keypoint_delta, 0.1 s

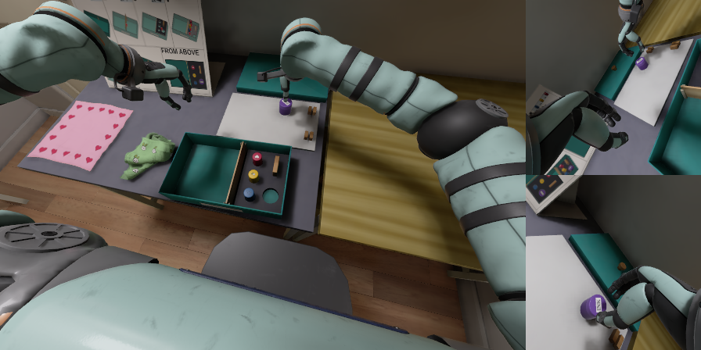R 49 387 442, 0 100 -1, 0 1 100, 33, tips 12 16 105, 18 62 105, 3 62 105. L -218 318 346, -1 100 0, -55 -1 -84, 20, tips 13 -23 104, 18 -55 105, 4 -55 105. Base. Head 13 54. Camera 490, -4 91 40, 100 5 0

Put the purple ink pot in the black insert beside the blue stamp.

R505512514496499501503499501t500500500i500499500m500500500 L500500500503500504498500496t500501501i500500500m500500500 B500500500
